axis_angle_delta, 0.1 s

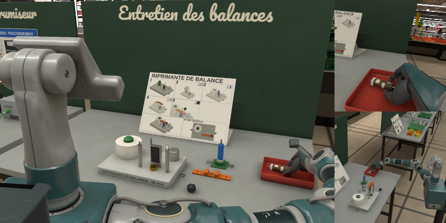R 656 -539 23, 42 41 -81, 88 -40 25, 10, tips 15 29 124, 16 63 125, 7 45 63, -10 43 55, -22 42 51. Base. Camera -319 -221 572, 94 11 -33, 11 -99 0

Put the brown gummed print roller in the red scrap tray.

position: 0.0 0.0 0.0; gripper: 1.9; thumb: 0.0 -0.6 0.0; index: 0.0 0.6 0.0; middle: 0.0 0.0 0.3; ring: 0.0 -0.1 0.2; little: 0.0 0.0 0.2
base: 0.0 0.0 0.0
